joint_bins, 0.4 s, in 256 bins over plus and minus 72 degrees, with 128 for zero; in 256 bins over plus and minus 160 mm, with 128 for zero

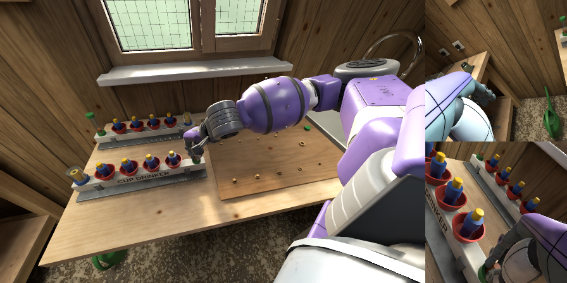R joints 110 78 -101 136 41 -64 72, 428 -249 81, 0 0 -100, 100 0 0, 3, tips 15 38 124, 24 54 125, 6 59 125, -10 43 56. L joints 126 89 -61 121 91 -92 32, 399 361 341, 0 0 -100, -100 0 0, 96, tips 15 12 123, 21 -106 124, 4 -106 125, -13 -107 122. Torso joints 428. Base. Head -44 44. Camera 147 -57 474, 52 -50 -70, -69 -72 0

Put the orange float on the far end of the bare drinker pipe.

128 128 128 128 129 128 128 6 127 118 131 129 133 129 128 133 130 128 128 128 128 128 128 128 128 128 128 255 128 128 128 128 128 128 128 128 128 128 128 128 128 128 128 128 128 128
